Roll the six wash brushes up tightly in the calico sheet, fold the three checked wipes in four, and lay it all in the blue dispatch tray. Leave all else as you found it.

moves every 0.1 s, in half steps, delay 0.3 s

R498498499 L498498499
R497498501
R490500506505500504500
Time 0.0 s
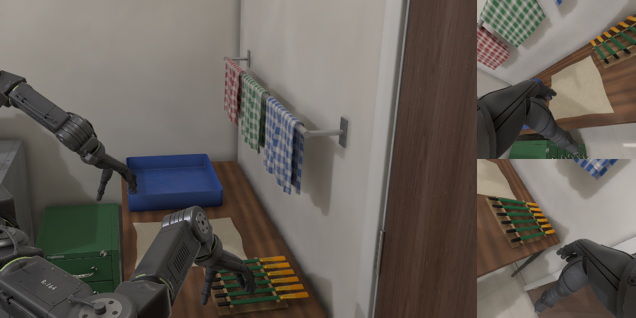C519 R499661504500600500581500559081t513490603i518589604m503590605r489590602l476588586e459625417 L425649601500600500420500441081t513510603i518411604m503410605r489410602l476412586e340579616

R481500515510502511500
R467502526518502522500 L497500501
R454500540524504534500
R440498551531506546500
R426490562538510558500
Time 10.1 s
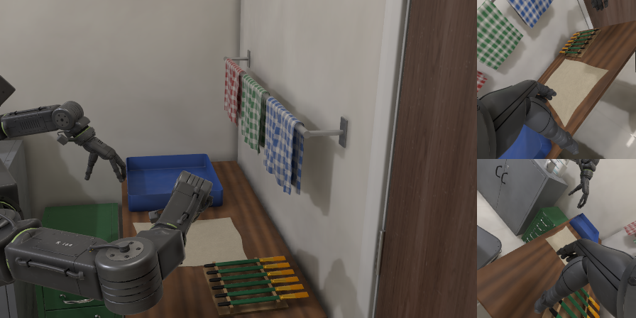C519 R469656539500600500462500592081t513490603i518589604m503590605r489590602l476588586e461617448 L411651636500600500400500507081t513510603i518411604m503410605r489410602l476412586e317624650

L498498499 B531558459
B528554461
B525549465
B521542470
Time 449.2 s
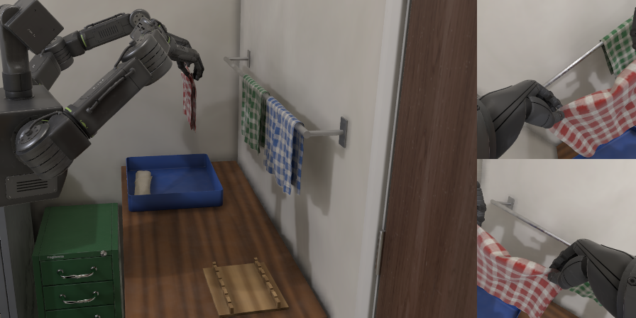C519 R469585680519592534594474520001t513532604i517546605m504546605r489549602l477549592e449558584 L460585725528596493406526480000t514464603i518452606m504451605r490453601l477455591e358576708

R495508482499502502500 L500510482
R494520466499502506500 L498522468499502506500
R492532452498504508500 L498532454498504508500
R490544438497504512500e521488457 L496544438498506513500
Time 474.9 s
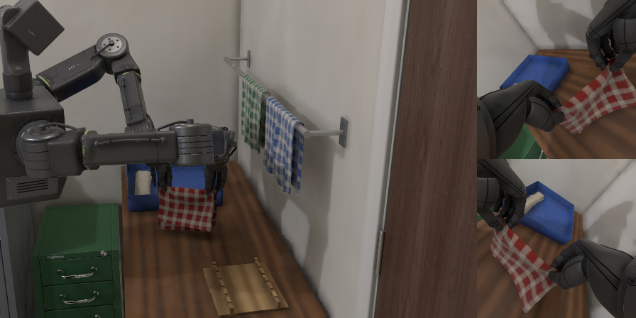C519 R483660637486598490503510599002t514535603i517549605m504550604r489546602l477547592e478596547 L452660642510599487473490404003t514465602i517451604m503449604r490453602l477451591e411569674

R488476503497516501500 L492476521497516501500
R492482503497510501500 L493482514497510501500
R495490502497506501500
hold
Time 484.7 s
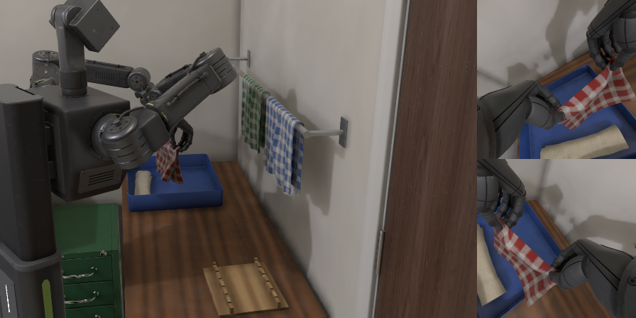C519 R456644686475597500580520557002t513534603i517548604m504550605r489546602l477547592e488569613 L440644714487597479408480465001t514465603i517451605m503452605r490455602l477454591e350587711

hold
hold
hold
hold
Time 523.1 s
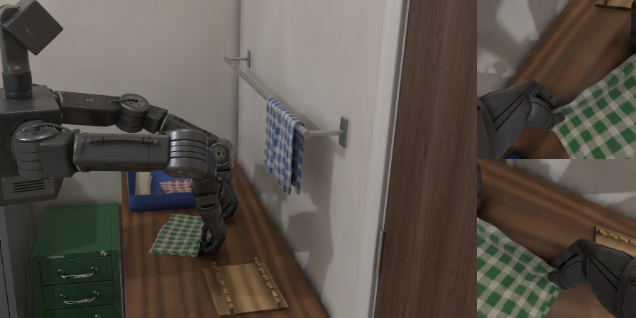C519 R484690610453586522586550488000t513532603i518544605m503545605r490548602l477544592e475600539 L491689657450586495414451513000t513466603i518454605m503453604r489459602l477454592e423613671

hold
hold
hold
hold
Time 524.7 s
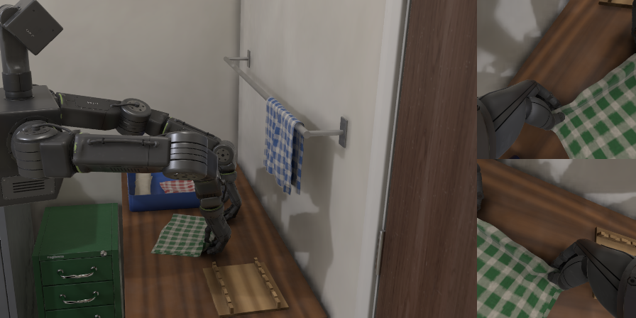C519 R486690610452585523585551488000t513532603i518544605m503545605r490548602l477544592e475601539 L492690657449586495415450512000t513466603i518454605m503453604r489459602l477454592e425615667

R505498498494500471500t500497500i500503500m500503500e500512500 L503498499494500471500
R507498499496500467500t500496500i500504500m500504500r500504500l500504500 L505498498494500466500t500504500i500497500m500497500r500497500l500497500
R509498500497500465500i500502500m500502500 L506498496494500466500t500502500
R509498500496502467500t500496500i500504500m500504500r500504500l500504500 L508498497496500467500t500504500i500496500m500496500r500496500l500496500
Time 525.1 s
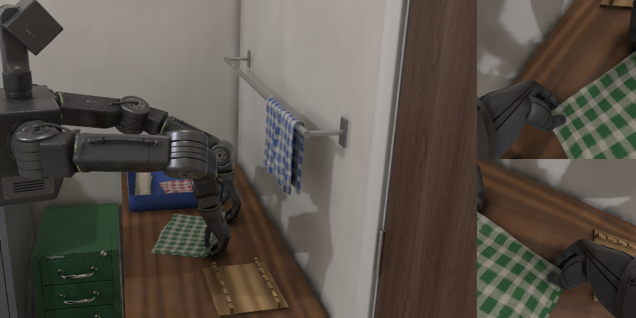C519 R487691610459589521589544488008t513529604i517550605m503550605r490550602l477552592e475600540 L493691657455589494411456512010t513472604i518450605m503449605r489449602l477448592e423614671

R510498498497500470500i500502500m500502500 L510496498495500469500t500502500i500497500m500498500r500497500l500497500
R512498497496500471500t500495500i500504500m500505500r500504500l500504500 L511498496496500471500t500505500i500496500m500496500r500496500l500495500
R512498497495500473500t500497500m500502500r500502500l500502500 L511498496495500473500t500502500i500498500m500498500r500498500l500498500
R512494497496500476500t500495500i500505500m500505500r500505500l500505500 L511494496496500476500t500505500i500496500m500495500r500496500l500496500
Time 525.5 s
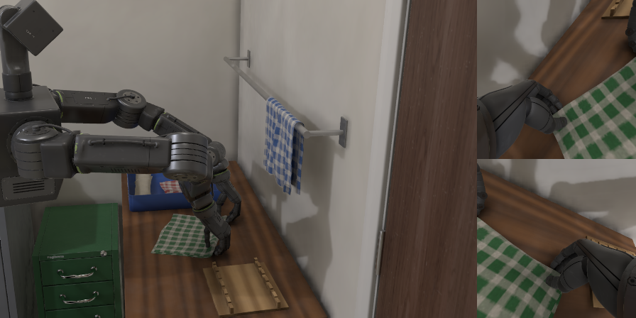C519 R489691610476595519595527487016t513525604i517554605m503554605r490554602l477556592e475602541 L495691656472596492405473513017t513475604i518446605m503446605r489446602l477444592e419611679

R510488498497500479500t500498500i500502500m500502500r500502500l500502500 L510488498497500479500t500502500i500498500m500498500r500498500l500498500
R507478499499500484500t500495500i500504500m500505500r500505500l500505500 L505478498498500486500t500505500i500495500m500495500r500495500l500495500
R503468499t500497500i500502500m500502500r500502500l500502500 L501468498t500502500i500498500m500498500r500498500l500498500
R497458501501496498500t500495500i500505500m500504500r500504500l500504500 L492458498499496497500t500505500i500495500m500496500r500495500l500496500e495466511
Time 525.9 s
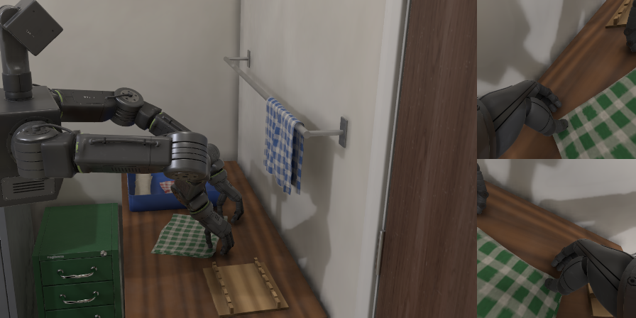C519 R492691610491598517598512486025t513521604i517558605m503558605r490559602l477560592e475602543 L498691656487599490402489514025t513479604i518442605m503442605r489442602l477440592e416611683

R494454504499492502500t500498500i500502500m500502500r500502500l500502500 L486452498500494500500t500502500i500498500m500498500r500498500l500498500e495454511
R491454509498484504500t500496500i500504500m500504500r500504500l500504500 L472452498499488502500t500504500i500496500m500496500r500496500l500496500e490448517
R491456514498474504500t500498500i500502500l500502500 L459456498498482504500i500498500m500498500r500498500l500498500e482452523
R490460517499466502500t500497500i500503500m500503500r500503500l500503500 L446460496500474504500t500504500i500497500m500497500r500497500l500497500e472460531
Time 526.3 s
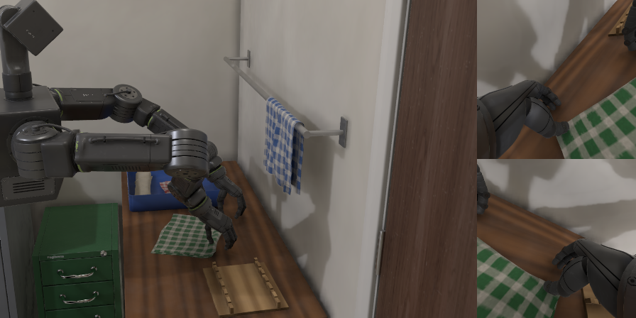C519 R493686610497599516599505486034t512516604i517562605m503562605r490563602l477564592e475600543 L499686656493599489401495513033t512483604i518438605m503438606r489437602l477436592e415608685

R488462521499460502500 L440464496500470504500t500502500e462472537
R488464521499456502500t500497500i500503500m500503500r500503500l500503500 L436464494499468502500t500503500i500497500m500497500r500497500l500497500
R487464523499454502500e499490479 L436464494499468502500
R489464523500454500500t500497500i500503500m500503500r500503500l500503500 L436464494499466502500t500503500i500497500m500497500r500497500l500497500
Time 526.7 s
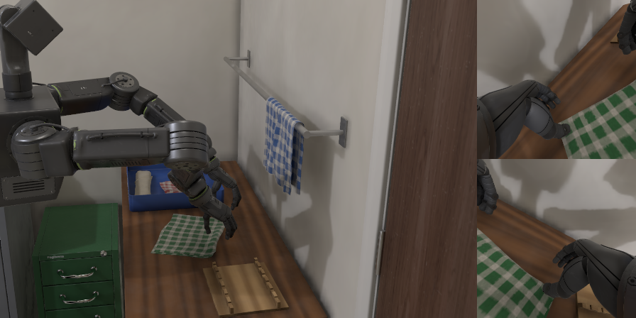C519 R492679612494599515600507499041t512513604i517566605m503566605r490567602l477568592e475595541 L494679656493599488400494505040t512487604i518434605m503434606r489434602l477432592e412599689

R489464523500454500500 L436464494499466502500
R490464522500454500500t500497500i500503500m500503500r500503500l500502500 L436464494499466502500t501503500i500497500m500497500r500497500l500498500
R489464523499454502500 L436464496499466502500
R489464523499456502500t500497500i500503500m500503500r500503500 L436464494499466502500t500503500i500497500m500497500r500497500l500498500
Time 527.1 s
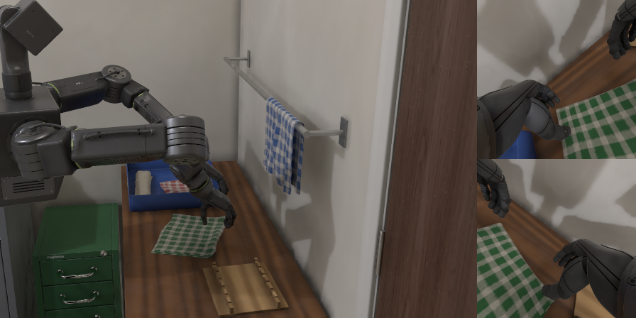C519 R490674615489599512597507524047t512510604i517569605m503569605r490570602l477572592e475592538 L484674655495599487401493486046t512490604i518431605m503431606r489431602l477428592e406595695

R487466523497456501500l500502500 L436466494499468502500
R488468521500458500500t501497500i500503500m500502500r500502500l500503499e495472506 L441468494499470502500t500503500i500497500m500497500r500497500l500498499
R489470519500462500500 L444472495499474502500e483484507
R493476514500472500500i500501500r500501500 L458478495499480502500
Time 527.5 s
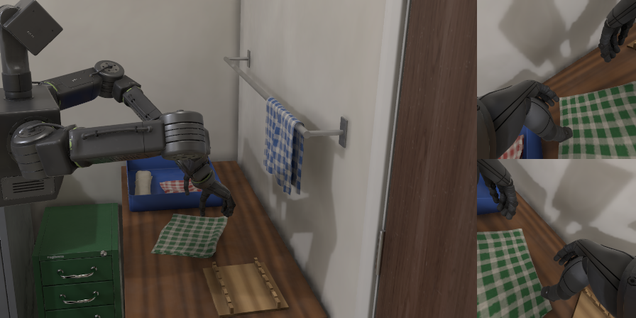C519 R488668619486599508587508548053t512507604i518572605m503572605r489573602l477574592e474588536 L474668654497599485406492467052t513493604i518428605m503428606r489428602l477426592e400593699

R494484508500480500500t500499500l500500501 L470486497499486502500
R496490505l499500500 L483492498
L492496498499496502500
Rl500501500 L496498498
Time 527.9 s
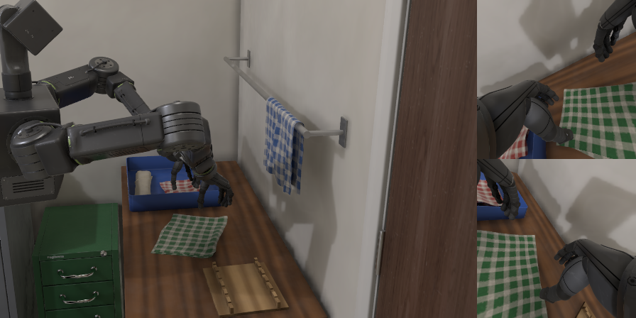C519 R486663622485599504575509566057t513505604i518575605m503574605r489574602l477576591e473583537 L465663653500599484412492453058t513495604i518425605m503425606r489425602l477427592e396590701

hold
hold
hold
hold
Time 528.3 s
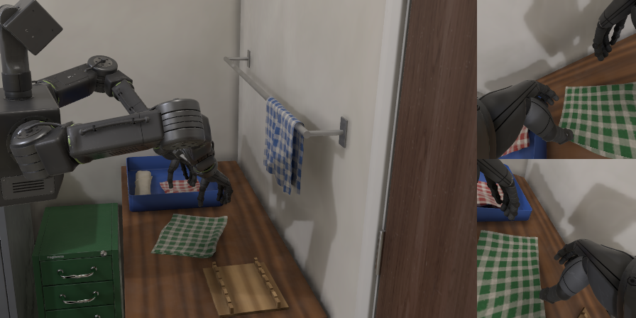C519 R486662623484599504572509569058t513504604i518575605m503574605r489575602l477575592e473583537 L463662653499599484414491450058t513495604i518425605m503425606r489425602l477427592e395589701

R499500497
L501500498
hold
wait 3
R497502501500496500500 L495502496500496500500
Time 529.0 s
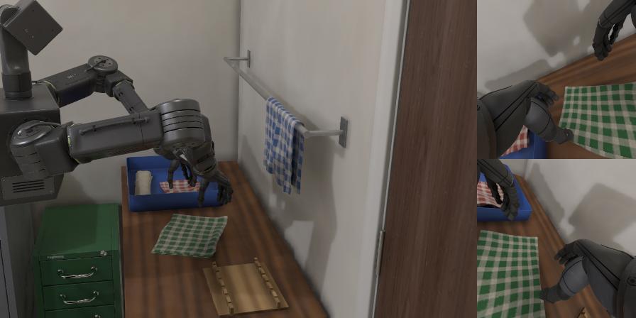C519 R486662623484599504572509569058t513504604i518575605m503574605r489575602l477577591e473583537 L463662653499599484414491450058t513495604i518425605m503425606r489425602l477427592e395589701

R497506501500492500500 L495504493503492499500
R499512506501484498500 L492512489503486499500
R500518509503478499500 L490518484503478499500
R500524513504470497500e505530507 L486524478504470497500e537514478
R499528515504466497500e507540503 L484528474504466497500e547506467
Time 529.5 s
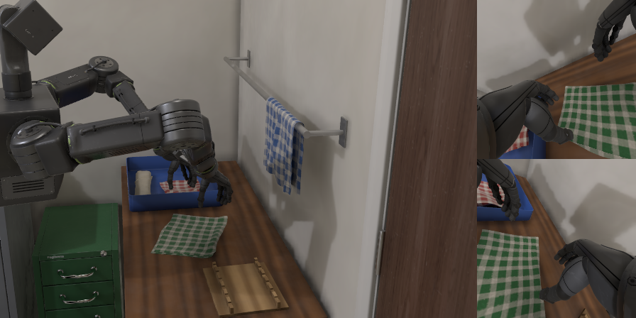C519 R486663623484599503570509571058t513504604i518575605m503574605r489575602l477577591e473583537 L463663652500599484415492448058t513495604i518425605m503425606r489425602l477427592e396590701

R500530518504462495500 L483530472504462497500e554498457
R500530518506460496500 L483532472505460498500e560494449
R500532518506460496500 L483532472506460496500e559492446
R500532518506460496500 L482532473506460496500e561494438
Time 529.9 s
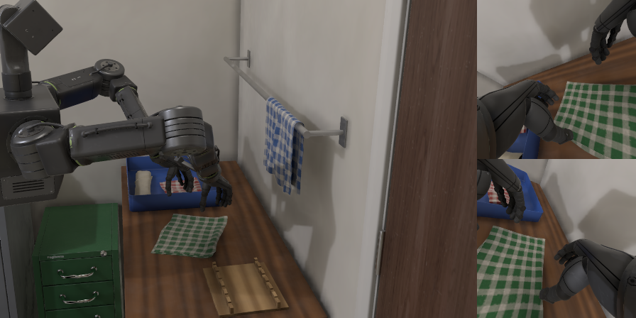C519 R486667625485599502557507582058t513504604i518575605m503574605r489575602l477577591e474587538 L461667649503599486425493435058t513495604i518425605m503425606r489425602l477427592e401592698

R500532518504460495500 L482532473506462496500e557492437
R498530517504462495500 L483530472505462498500e557488428
R497532516504462497500 L482532473505462498500e555486422
R498534514505464498500 L485532475505464498500e552488421
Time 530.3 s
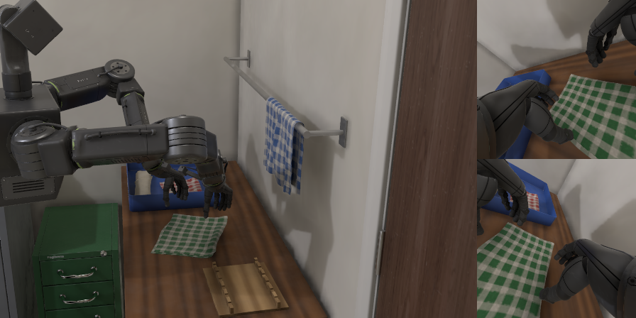C519 R487673629486599502535503594058t513504604i518575605m503574605r489575602l477577591e475594541 L458673644508599491444497418058t513495604i518425605m503425606r489425602l477427592e413590687

R496536513505468498500 L486536478505468498500e545496429
R494540513506472496500 L490538480505472498500e540506431
R492540512506478496500 L490540484505478498500e532512442
R492540507505482498500 L493540488505484498500e526522450
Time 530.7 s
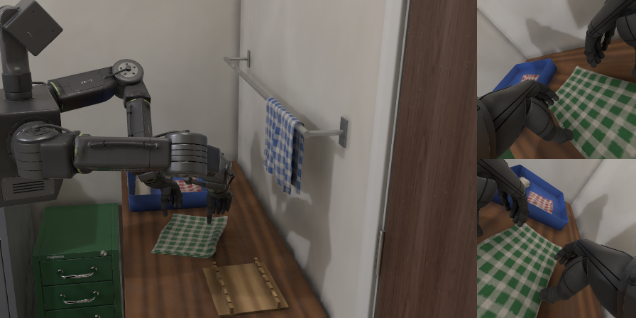C519 R487678631487599501517501599058t513504604i518575605m503574605r489575602l477577591e475601542 L456678641511599495460500409058t513495604i518425605m503425606r489425602l477427592e420588677

R493536505504488500500 L495536491503488499500e517524468
R495532502503492499500 L496532494503492499500
R495526502 L497526496
R496520500 L498520499
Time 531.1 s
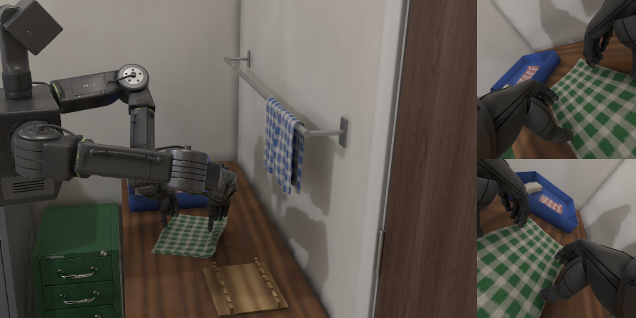C519 R486685633488599503504498600058t513504604i518575605m503574605r489575602l477577591e475610543 L455685638512599499471503404058t513495604i518425605m503425606r489425602l477427592e425590667

R497514501 L497514501
R497510501 L497510501
hold
hold
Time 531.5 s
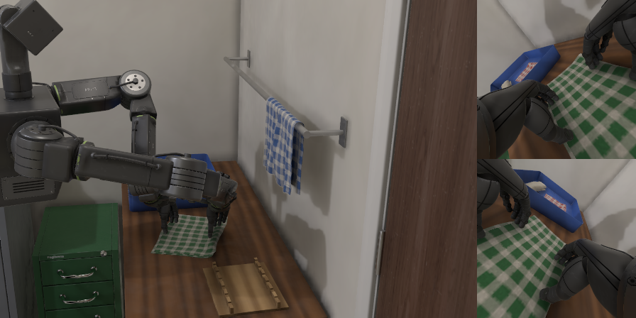C519 R486689633488599503502497600058t513504604i518575605m503574605r489575602l477577591e474615544 L455689638512599501474504404058t513495604i518425605m503425606r489425602l477427592e427594664

hold
R498498499
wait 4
R497498501
hold
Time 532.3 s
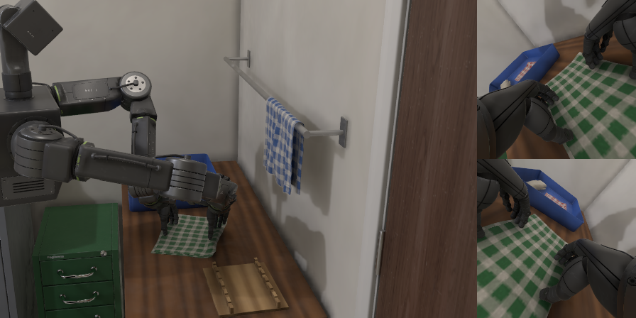C519 R486690634488599503502497600058t513504604i518575605m503574605r489575602l477577591e474616544 L455690638512599501474504404058t513495604i518425605m503425606r489425602l477427592e427595664

hold
R497502501 L498502499
R496508500 L498510499
R495516502 L500516500
R495520502 L500520500
R496518500 L500518500
R496514500 L500512500
Rm501501500
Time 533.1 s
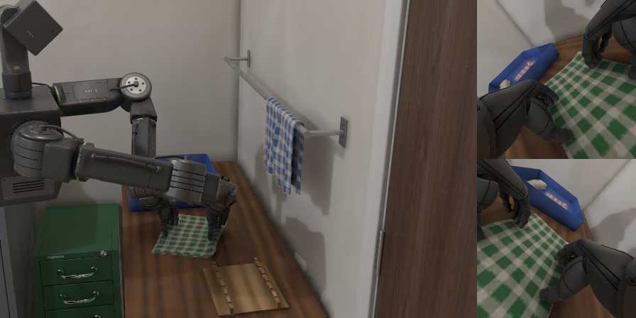C519 R486691634488599503502497600058t513504604i518575605m503574605r489575602l477577591e473617545 L455691638512599501474504404058t513495604i518425605m503425606r489425602l477427592e428596664

R498508499 L500508500t500501500
L499506502m500501500
R499506497m500501501
Rt500506501i500495500m500495501r500495500l500495501 Lt500495500i500505500m500505500r500505500l499502500
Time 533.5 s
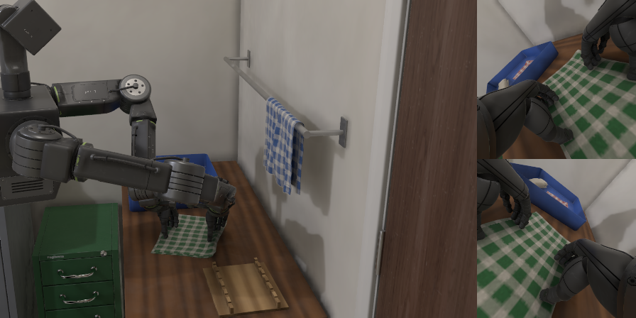C519 R485693634489599503502497600059t512503604i518575605m503574605r489575602l477577591e473618546 L455693638512599500474503404058t513495604i518425605m503425605r489425602l477427592e428597664

R496504498t500506500 L498504499l499502500
Ri500495500l500496500 Li500505500m500505500r500505500l500501499
R498504499i500498500 Li500501500m500501500r500505500l500501499
Rt500503500m500499500r500496500l500496500 Lt500490500i500503500m500502500l499501498
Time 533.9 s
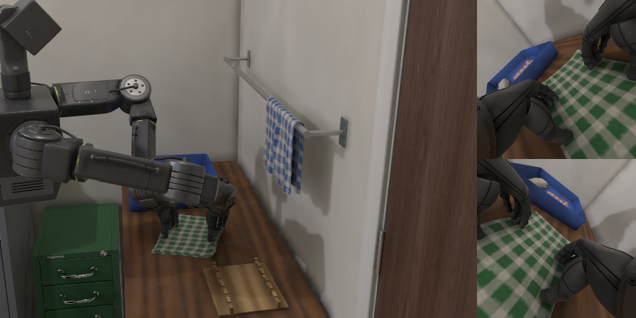C519 R485693634489599503502497600058t513504604i518573605m504574605r489574602l477575592e473618546 L455693638512599500474503404057t513496604i518426605m503425605r489426602l477428593e427597664

Rt500508500i500496500m500497500r500494500l500495500 Lt501485500i500505500m500503500r500503500
Rt500513499i500493499m500495499 Lt501485499i500506500m500504500r500502500l499500498
Rt501513499i500493499r500497500l500497500 Lt500488499i500505500m500505500r500503500l500501499
Rt501512499i500494499m500494499r500496500l500496500 L499502502t500490499i500505499m500506500r500505500l500504500
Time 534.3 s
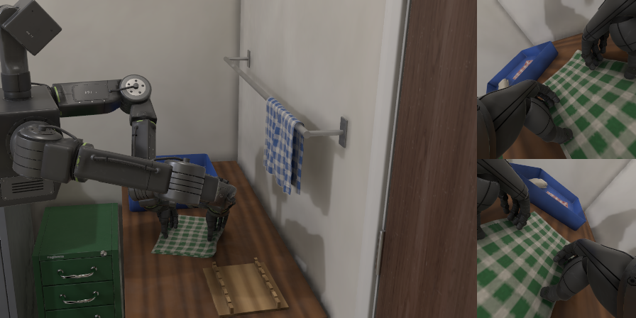C519 R485693634489599503502497600051t513507604i518569605m504571605r489569602l477570592e473618545 L455693638512599500474503404051t513493604i518431605m503428605r489432602l478433594e428597664

R497504501t500509499i500495500m500494500r500495500l500495500 L499502502t500492499i500505499m500506500r500505500l500505500
Rt500508499i500495500m500494500r500495500l500495500 Lt500493499i500505499m500506500r500505500l500505500
R496504498t500507499i500495500m500495500r500495500l499495500 L499504502t500495499i500505500m500506500r500504500l500504500
Rt500506499i500495499m500496500r500495500l499496500 Lt500496499m500505500r500504500l500504500
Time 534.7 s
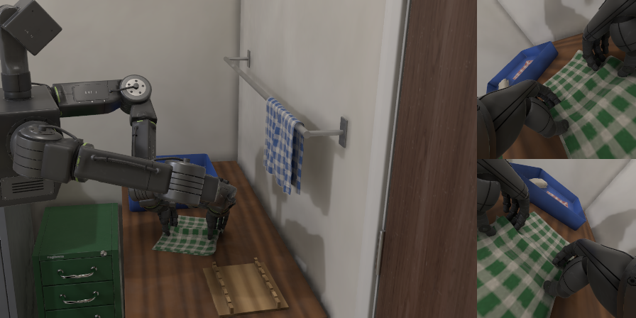C519 R485693634488599503502497600034t513518604i518562604m504566604r489563602l477565592e473618545 L455693638512599500474504404031t513479603i518438605m503433605r489436602l477435592e428597664

R497504496t500505499i500495499m500496500r500495500l500496500 L498504499t500496500i500503500m500505500r500504500l500503500
Rm500496500l500497500 Lt500496500i500503500m500504500r500504500l500503500
R499506497t500503500i500497500m500496500r500497500l500497500 Li500503499m500504500l500503500
Rt500503500i500497500r500497500l500497500 Lt500497499i500503499m500504500r500503500l500503500
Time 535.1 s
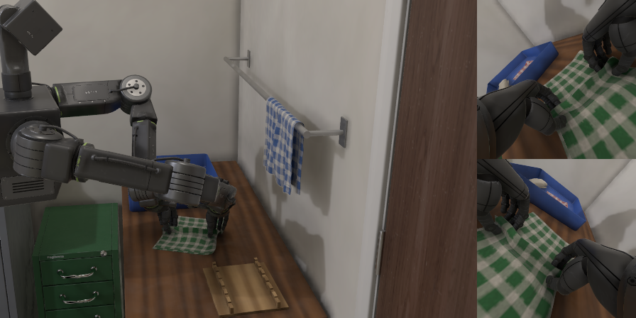C519 R485693634489599503502497600019t514526603i518556604m504560604r489557602l477558592e473618545 L455693638512599501474504404018t514472602i518444605m503438604r489442602l477441592e428597664

Ri500497500m499497501 L498504499t499500500i500501500r500503500l500503500
Rt500501500r500497500l500497500 Lt499503501i500499501m500502501
Rt499499501i500499501 Lt499505502l500502500
R497506496t499497501i500500501r500498500l500498500 Lr500502500
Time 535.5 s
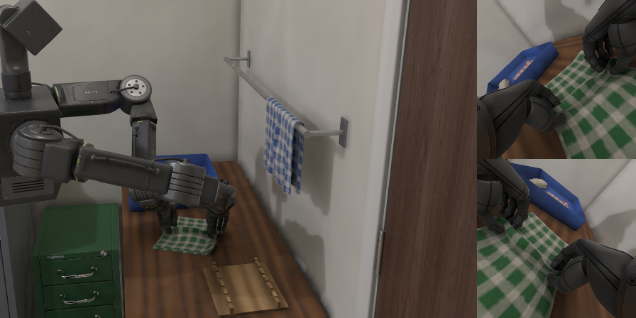C519 R485693634489599504502496600012t514529602i518552604m504556604r489553602l477555592e473618545 L455693638512599501474504404011t514468602i518447604m504442604r489446602l477444592e428597664

Rr500498500l500498500 L498506499l500502500
Rt500503499i500498499m500497500r500497500l500498500 Lt500498500i500502500m500502501
Rt500507498i500496499m500496500 Lt501494498i499505499m500503500
L498504499t501493498m500503500r500501500
Rt500506498l500499500 Li500504499m500503500r500502500l500501500
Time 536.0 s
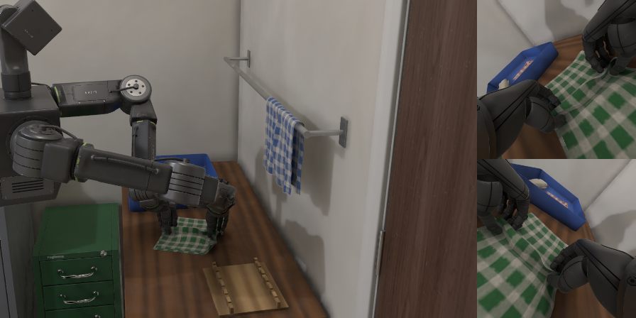C519 R485693634489599504502496600012t513528603i518550605m503554604r489550602l477551592e473618545 L456693638512599501474504404013t513470603i518446605m504444604r489449602l477447592e428597664

Rt500506498i500497499m500498500r500499500
Rl500499500 Lt500496499l500501500
Rt500505499m500498500l500499500 Lt500495499m500503500l500501500
Lt500495498i500502499r500501500
Ri499497500m500498500r500499500l500499500 L498506499i500503499l500501500
Rt500506498i499496499r500498500 Lm500504500
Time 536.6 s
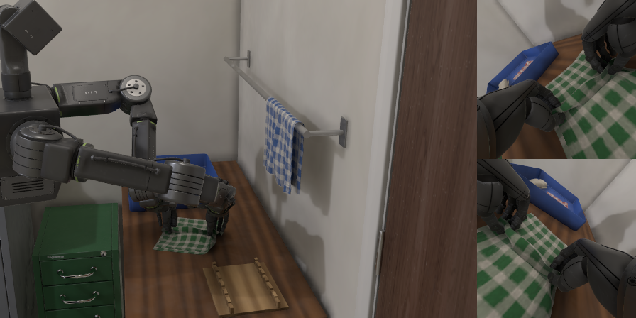C519 R485693634489599504502496600006t514532603i518548604m503551604r489547602l477549592e473618545 L456693638512599501474504404006t514467603i518451604m504446604r490451602l477450592e428597664

R499506497m500497500l500499500 L498504499r500501500
Ri500496499l500499500
hold
R500506496i500496499
Rt500507498r500498500l500499500
Ri500496499m500497499
hold
Ri500495499
hold
R499504497
R497502496l500499500 L498502499
R497498496i499495498 L498496499497500501500
R497494496r500498499 L498492499
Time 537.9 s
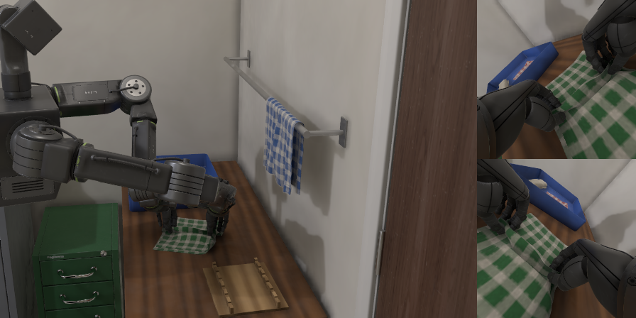C519 R485693634488599504502496600004t514532603i518547605m503549604r489545603l477546592e473618545 L456693638512599501474504404005t515467602i518452604m504447604r489452602l477450592e428597664

R499488497 L498486499
R499482497497500501500t501507498m500498500 L498482499498498499500t499495499
R496478498 L498478499l500501500
R496476498 L498478499496500500500
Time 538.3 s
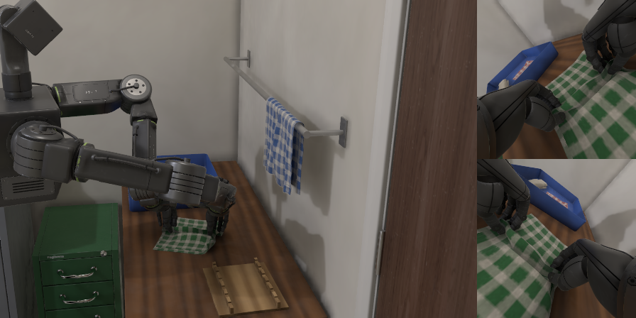C519 R485692634488599503502497600003t513532603i517547605m503548604r489545602l477545592e473618545 L456692638512599500474503404004t515466602i518452604m504448605r489452602l477450592e427597664

R496476498498500499500t501507498i500495499m500498500 L500478500t499494498i500503500m500502499r500501500
R498474499498500499500m500498499l500499500 L500474500m500503499
R497470501496500500500t501508497i500494498r501498500 L500470500497500501500r500502500l500501500
R496466500m500498499l500499500 L499466502496500500500i499504499
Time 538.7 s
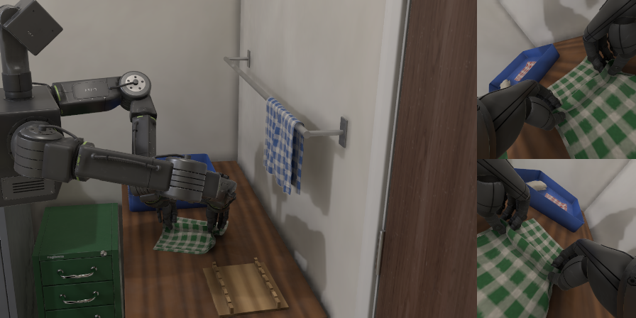C519 R485689634488599502502498600002t513533603i517547605m503548605r489544602l477545592e474616544 L456689638512599499474502403003t515466603i518451604m504448605r489452602l477451592e427595665

R496460500495502502500 L499462502496502500500t499494498l500501500e489468513
R498458499 L498458504496502500500m500502500
R498456499495502502500 L497456501496502500500l500501500
R498456499496502500500e504466506 L499456502496502500500i500505499r500501500
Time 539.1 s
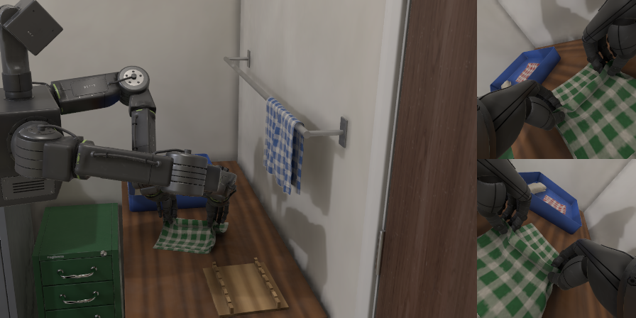C519 R485684634488599500502500600002t513533603i518547605m503547604r490543603l477544592e474613544 L456684638512599497474500403002t514465603i517452605m504450604r489454602l477452592e426591668

R498456499496502500500 L499456502495502502500i500505498
R497454501496502500500 L499458502495502502500t500493498m500503499l500501500
R496456498495502502500 L499456502495502502500i500505498
R496456498493502501500 L496456503496502500500
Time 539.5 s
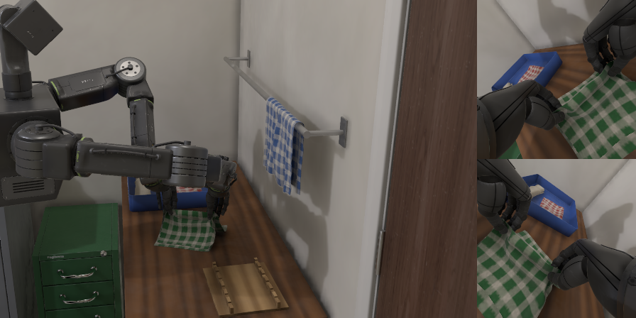C519 R485677633487599498503502600002t513533603i518547605m503547604r490543603l477544592e475608544 L456677638511599494473497404002t514465603i517452605m504450605r489455602l477453592e423586670

R496456500493504501500 L497456505496504500500r500501500e479466516
R495456502493506501500 L495458506496506500500e479454507
R489458504495510502500 L493458514495508502500e474446508
R486458506496512500500 L490458520495512502500e467448517
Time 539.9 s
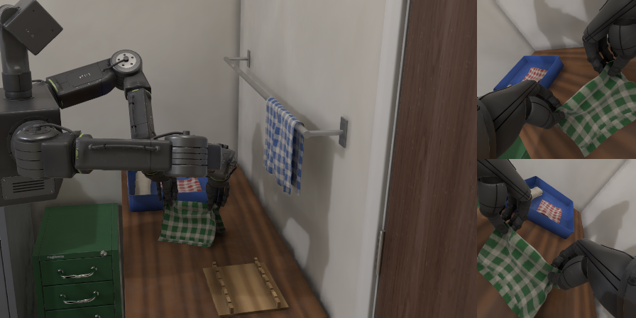C519 R485670633487599495505506600002t513533603i518547605m503547604r490543602l477544592e475602544 L456670638511599491471494404001t514465603i517451605m504450605r489455602l477454592e420581673

R480460508496516500500 L488460525495516502500e458458531
R479460512495518502500 L483462530495520502500e451466541
R477460511495522502500 L484462532495522502500
R477460511495522502500 L483462532495520502500i500506498
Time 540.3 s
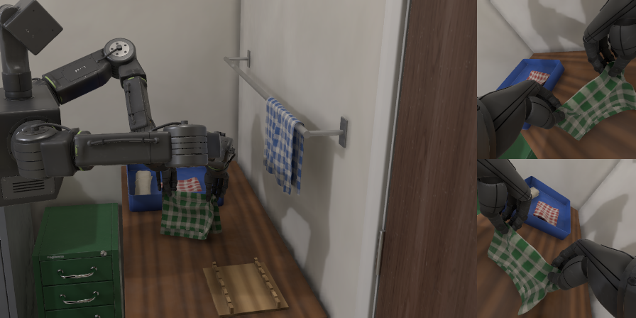C519 R484664634486599493510509599002t513533603i518546605m503547604r490543602l477544592e475596544 L455663641509599487467491406001t514465603i517451605m504450605r489456602l477454592e416573675

R480464510495520502500 L485464531495520502500e445490554
R480468508495518502500 L487468527495518502500
R485476508 L490476520
R488482506497508501500 L493482514497508501500
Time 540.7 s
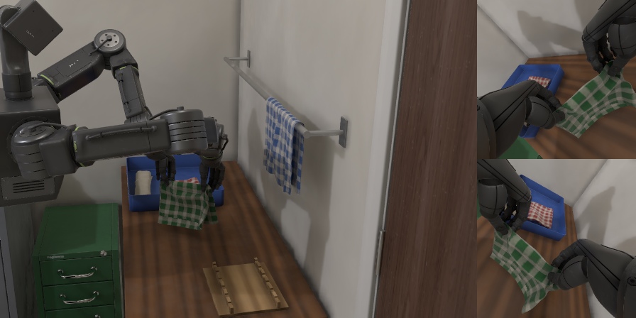C519 R480657636484598492521512597002t513533603i518546605m503547604r490543602l477544592e474589546 L453657646507598483456488411001t514465603i518451605m504450605r489456602l477454592e408567682

hold
hold
L498498499500502500500
hold
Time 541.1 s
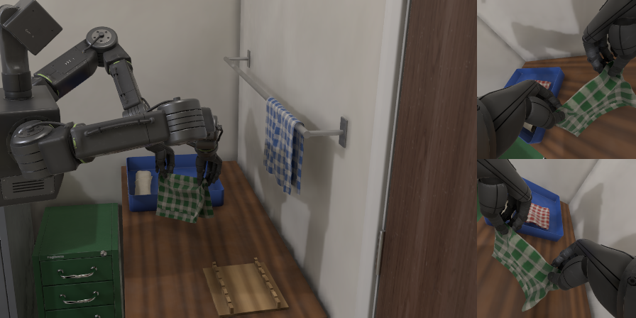C519 R478653637482598491528514595002t513533603i518546605m503547604r490543602l477544592e473585548 L451653649505598481450486415001t514465603i518451605m504450605r489456602l477454592e401566688

hold
hold
hold
hold
